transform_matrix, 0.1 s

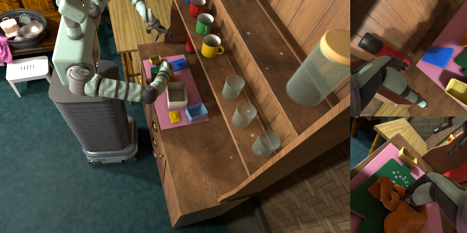R 453 71 34, 0 0 -100, 9 100 0, 0, tips 12 34 105, 19 42 105, 3 38 105. L 459 282 145, 1 0 -100, -100 0 -1, 81, tips 13 10 103, 18 -89 104, 3 -90 105. Base. Camera 344 -936 1234, 11 50 -86, 99 -9 7
right matrix: -0.996 0.093 0.000 0.453 0.093 0.996 0.003 0.071 0.000 0.003 -1.000 0.034; gripper: 0.000; thumb: 0.012 0.034 0.105; index: 0.019 0.042 0.105; middle: 0.003 0.038 0.105
left matrix: -0.002 -1.000 0.006 0.459 -1.000 0.002 -0.004 0.282 0.004 -0.006 -1.000 0.145; gripper: 0.081; thumb: 0.013 0.010 0.103; index: 0.018 -0.089 0.104; middle: 0.003 -0.090 0.105
base: 0.000 0.000 0.000

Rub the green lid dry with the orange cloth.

right matrix: -0.996 0.092 0.000 0.453 0.092 0.996 0.001 0.071 0.001 0.001 -1.000 0.032; thumb: 0.019 0.073 0.079; index: 0.014 0.015 0.088; middle: 0.005 0.026 0.096
left matrix: -0.002 -1.000 0.005 0.460 -1.000 0.002 -0.003 0.282 0.003 -0.005 -1.000 0.145
